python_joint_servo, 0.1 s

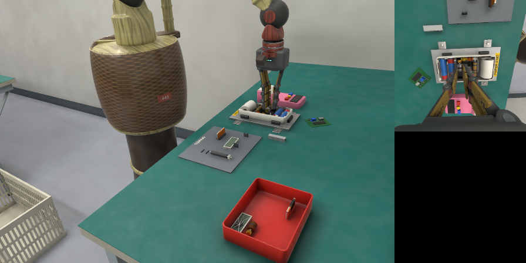R joints -22 18 54 75 0 33 -88, 546 213 61, -1 -1 -100, -94 -35 1, 14. Torso joints 294. Base. Camera 1178 -500 482, -74 48 -48, 58 81 -9
arm.servo_j([-0.391, 0.318, 0.943, 1.304, -0.004, 0.581, -1.533])
arm.gripper.move(0.014)
torso.move(0.294)
base.move(0.000, 0.000, 0.000)

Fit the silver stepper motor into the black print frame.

arm.servo_j([-0.390, 0.324, 0.945, 1.301, -0.004, 0.577, -1.534])
arm.gripper.move(0.011)
